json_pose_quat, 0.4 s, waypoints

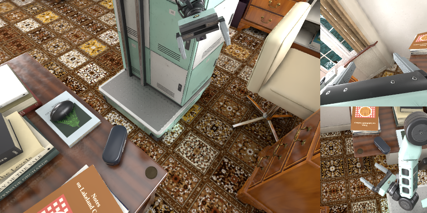R 304 418 360, 71 70 -7, 63 -68 -38, 110. Camera 718 592 674, -46 -35 -81, -64 76 3
{"arm": {"position": [0.304, 0.418, 0.360], "rotation": [0.377, -0.718, -0.140, -0.567], "gripper": 0.110}}

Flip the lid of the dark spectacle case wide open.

{"arm": {"position": [0.310, 0.414, 0.276], "rotation": [0.376, -0.725, -0.139, -0.560]}}
